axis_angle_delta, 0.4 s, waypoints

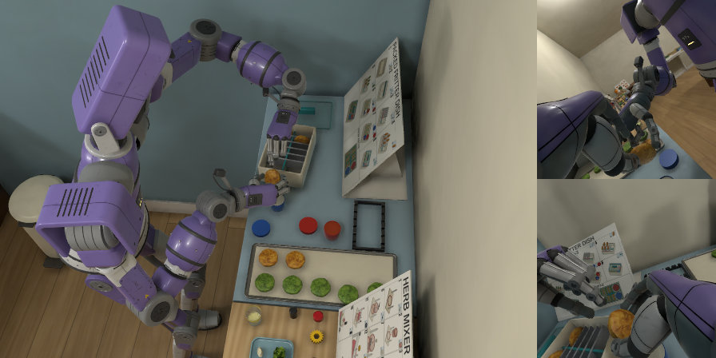R 377 140 134, 19 85 -50, 98 -22 0, 42, tips 15 17 124, 23 74 125, 6 75 125, -10 42 57. L 384 175 178, -11 -48 -87, 19 85 -50, 16, tips 15 -25 124, 15 -68 126, 7 -44 74, -10 -40 66. Base. Camera 512 -770 1395, -9 58 -81, 100 5 -8

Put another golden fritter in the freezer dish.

right position: 0.0 0.2 0.3; rotation: -0.77 0.62 0.19 0.1; gripper: 2.7; thumb: 0.0 0.7 -0.1; index: -0.1 -0.2 0.0; middle: 0.0 -0.4 -0.1; ring: 0.0 -0.1 0.1
left position: -0.1 0.1 0.0; gripper: 1.6; thumb: 0.0 0.0 0.0; index: 0.0 0.0 0.0; middle: 0.0 0.0 -0.1; ring: 0.0 0.0 0.0
base: 0.0 0.0 0.0
